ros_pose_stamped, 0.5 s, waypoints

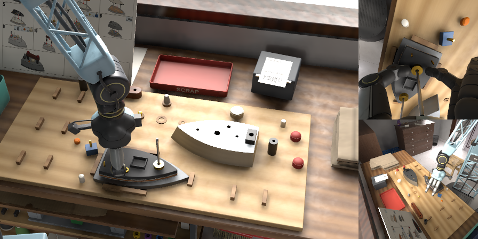R 514 -231 52, 8 0 -100, 100 5 8, 31, tips 0 -28 158, 30 122 159, 0 26 160, -30 124 157. Base. Camera -401 -324 1088, 71 -5 -71, -8 -100 -2
pose: {position: {x: 0.5142, y: -0.2308, z: 0.0515}, orientation: {x: 0.689, y: 0.724, z: 0.027, w: 0.028}}
gripper: {position: 0.0310}
thumb: {thumb_x: 0.0000, thumb_y: -0.0285, thumb_z: 0.1581}
index: {index_x: 0.0303, index_y: 0.1224, index_z: 0.1591}
middle: {middle_x: 0.0000, middle_y: 0.0258, middle_z: 0.1602}
ring: {ring_x: -0.0303, ring_y: 0.1244, ring_z: 0.1572}
base: {forward: 0.0000, left: 0.0000, turn_left: 0.000}

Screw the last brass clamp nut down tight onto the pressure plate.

pose: {position: {x: 0.5141, y: -0.2308, z: 0.0529}, orientation: {x: 0.648, y: 0.761, z: 0.029, w: 0.026}}
gripper: {position: 0.0297}
thumb: {thumb_x: 0.0000, thumb_y: -0.0285, thumb_z: 0.1580}
index: {index_x: 0.0303, index_y: 0.1257, index_z: 0.1558}
middle: {middle_x: 0.0000, middle_y: 0.0262, middle_z: 0.1605}
ring: {ring_x: -0.0303, ring_y: 0.1247, ring_z: 0.1576}
base: {forward: -0.0001, left: 0.0000, turn_left: 0.000}
